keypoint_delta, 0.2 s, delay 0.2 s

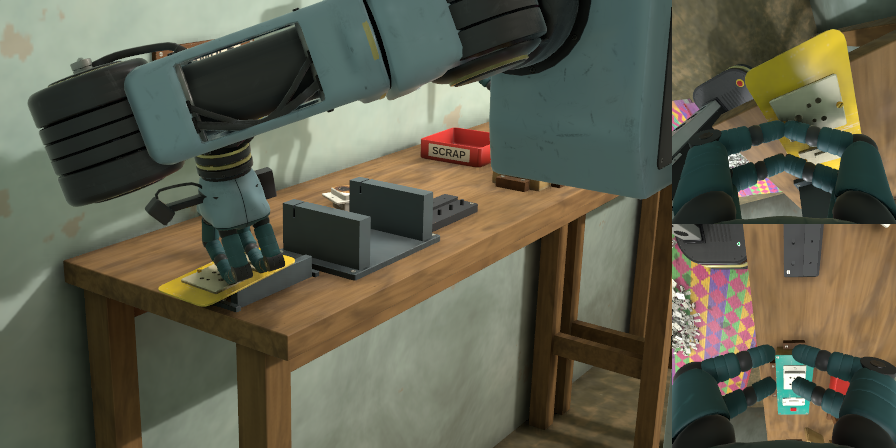R 265 290 1483, 0 100 0, -79 0 62, 14, tips 19 -15 109, 19 15 109, -19 15 109, -19 -15 110. L -96 407 1051, 14 98 10, -43 -3 90, 0, tips 19 6 109, 19 -6 109, -19 -4 108, -19 6 107. Base. Camera 434, 0 31 95, 100 0 0

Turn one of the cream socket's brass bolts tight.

R500500500496500503503500498t500500500i500500500m500500500r500500500 L503501497518501476483502476t500488490i500516484m500515486r500485486 B500500500
